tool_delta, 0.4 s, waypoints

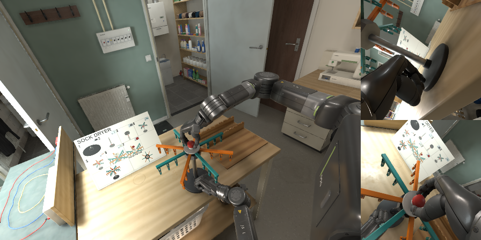R -24 495 536, 0 100 0, -84 0 54, 29, tips 22 26 124, 23 69 126, 6 69 125, -10 42 56, -22 41 51. L -18 738 479, -65 74 19, 37 52 -77, 0, tips 21 -44 80, 17 -51 125, 6 -43 75, -10 -40 66, -22 -38 60. Base. Camera 758, -8 56 82, 99 15 0

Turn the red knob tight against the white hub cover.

R498500499499500418512t495494500i501506499m500506500r500499508l501498506 L503507506498500501500t500500500i501508497m500500501r500500500l500500500 B500500500
